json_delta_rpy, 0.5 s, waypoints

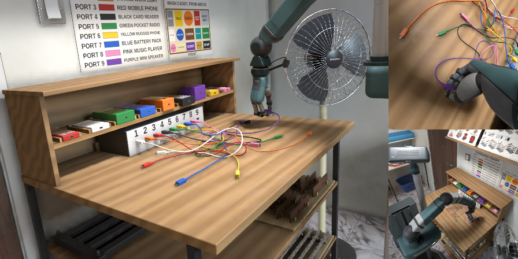R 130 584 842, 60 -2 -80, -79 17 -59, 14, tips 16 34 123, 24 62 125, 6 63 124. Base. Camera -1024 7 1117, 75 61 -25, 61 -79 -8

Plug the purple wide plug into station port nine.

{"arm": {"position": {"x": 1.9, "y": -23.2, "z": -25.6}, "rotation": {"roll": -13.1, "pitch": 7.9, "yaw": 40.5}, "grip": 0.00, "thumb": {"thumb_x": 0.1, "thumb_y": 4.6, "thumb_z": -1.4}, "index": {"index_x": -0.4, "index_y": -2.6, "index_z": -0.9}, "middle": {"middle_x": -0.1, "middle_y": -2.2, "middle_z": -0.8}}, "base": {"forward": 0.3, "left": 0.0, "turn_left": 0.0}}
